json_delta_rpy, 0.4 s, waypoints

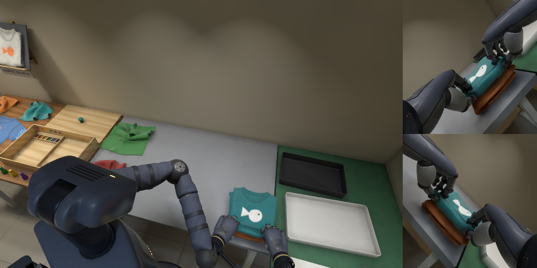R 503 -220 69, 33 33 -88, 55 69 47, 2, tips 17 40 123, 22 57 126, 4 56 125, -13 50 122, -28 52 109. L 439 -113 69, 46 13 -88, -87 -16 -47, 2, tips 17 -40 123, 20 -58 126, 4 -56 125, -13 -51 122, -28 -52 109. Base. Camera 92 -304 1020, 47 51 -72, 72 -70 -2

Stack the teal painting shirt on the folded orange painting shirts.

{"right": {"position": {"x": -0.5, "y": -1.0, "z": -1.3}, "rotation": {"roll": 0.0, "pitch": -0.1, "yaw": 0.0}, "grip": 0.00, "thumb": {"thumb_x": -0.5, "thumb_y": 8.0, "thumb_z": -3.5}, "index": {"index_x": -1.0, "index_y": -7.0, "index_z": -3.5}, "middle": {"middle_x": 0.0, "middle_y": -0.5, "middle_z": -1.0}, "ring": {"ring_x": 0.0, "ring_y": 5.0, "ring_z": 0.5}, "little": {"little_x": 0.0, "little_y": 4.0, "little_z": 0.5}}, "left": {"position": {"x": -0.6, "y": -0.2, "z": -1.0}, "rotation": {"roll": 0.1, "pitch": 0.1, "yaw": 0.0}, "grip": 0.00, "thumb": {"thumb_x": -0.5, "thumb_y": -8.0, "thumb_z": -3.5}, "index": {"index_x": 0.5, "index_y": 7.5, "index_z": -3.0}, "middle": {"middle_x": 0.0, "middle_y": 1.0, "middle_z": -1.5}, "ring": {"ring_x": 0.0, "ring_y": -5.0, "ring_z": 0.5}, "little": {"little_x": -0.5, "little_y": -5.0, "little_z": 0.5}}}
